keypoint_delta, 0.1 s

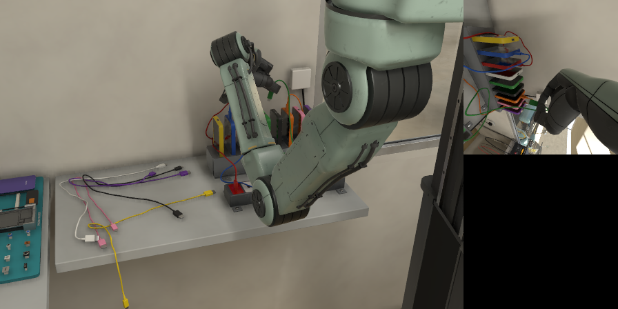R 109 504 1310, 76 58 30, -39 4 92, 0, tips 23 48 129, 26 61 130, 8 54 76, -14 52 67. Camera 1612, 0 47 88, 100 1 0

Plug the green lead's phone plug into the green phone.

R490521540519476492520473502t505529478i506473477m500500500r500500500
